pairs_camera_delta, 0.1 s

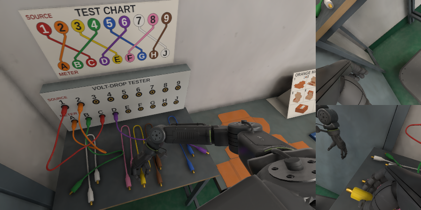R -65 299 627, 11 94 33, -97 17 -15, 15, tips 12 26 104, 20 53 105, 5 53 105, -8 36 47, -18 35 42. L -232 614 495, 9 88 46, 37 40 -84, 81, tips 13 10 103, 18 -89 104, 3 -90 105, -11 -90 102, -24 -88 86. Base. Head -26 47. Camera 1573, 0 -68 -73

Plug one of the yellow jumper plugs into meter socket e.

R: position x=+2 y=-10 z=-2 rotation rx=-5.0 ry=+7.9 rz=+5.6 grip=-14 thumb thumb_x=+2 thumb_y=+18 thumb_z=-6 index index_x=-1 index_y=-9 index_z=-3 middle middle_x=+0 middle_y=-9 middle_z=-4 ring ring_x=+0 ring_y=-1 ring_z=+0 little little_x=+0 little_y=+0 little_z=+1 | L: position x=+0 y=+0 z=+0 thumb thumb_x=+0 thumb_y=+0 thumb_z=+0
